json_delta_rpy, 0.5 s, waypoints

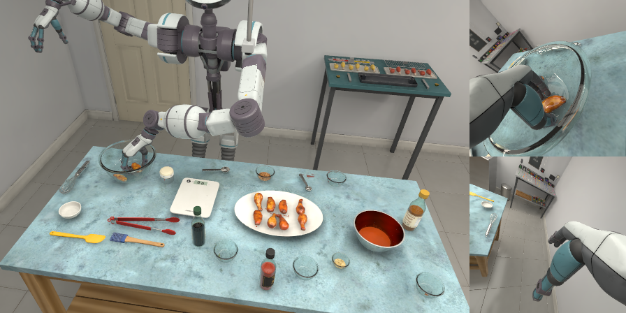R 192 -740 448, 1 0 -100, 94 -34 1, 119, tips 21 -14 152, 30 130 154, 6 130 155. L 478 -231 26, -1 0 -100, -78 63 0, 49, tips 21 -23 153, 30 -92 154, 6 -92 154. Base. Camera 1605 469 1060, -78 -16 -61, -22 97 3

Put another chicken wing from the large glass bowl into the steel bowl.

{"right": {"position": {"x": 0.1, "y": 0.0, "z": 0.0}, "thumb": {"thumb_x": -0.1, "thumb_y": 0.2, "thumb_z": 0.0}, "index": {"index_x": 0.0, "index_y": -0.1, "index_z": 0.0}, "middle": {"middle_x": -0.1, "middle_y": -0.1, "middle_z": 0.0}}, "left": {"position": {"x": -0.5, "y": 0.6, "z": -1.3}, "rotation": {"roll": 0.1, "pitch": 0.1, "yaw": 0.0}, "grip": 0.29, "thumb": {"thumb_x": 0.2, "thumb_y": -6.6, "thumb_z": 0.0}, "index": {"index_x": 0.0, "index_y": 6.3, "index_z": 0.0}, "middle": {"middle_x": 0.0, "middle_y": 10.1, "middle_z": 0.0}}, "base": {"forward": -0.1, "left": 0.0, "turn_left": 0.0}}
